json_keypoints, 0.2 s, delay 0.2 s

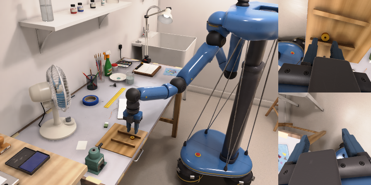R 364 -410 861, 36 -24 -90, -80 -57 -16, 80. L 251 791 830, 0 0 -100, 96 28 0, 33. Base. Camera -415 1626 1660, 53 -70 -48, -79 -61 2
{"right": {"points": [321.2, -380.7, 968.9, 404.3, -381.4, 869.0, 324.1, -438.7, 852.6]}, "left": {"points": [251.1, 791.7, 950.0, 276.4, 798.9, 830.0, 225.4, 784.1, 830.1]}, "base": [0.0, 0.0, 0.000]}

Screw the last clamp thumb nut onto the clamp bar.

{"right": {"points": [321.4, -380.7, 968.9, 404.5, -381.4, 868.9, 324.3, -438.7, 852.5]}, "left": {"points": [252.9, 794.5, 915.6, 278.3, 801.8, 795.6, 227.3, 787.0, 795.6]}}
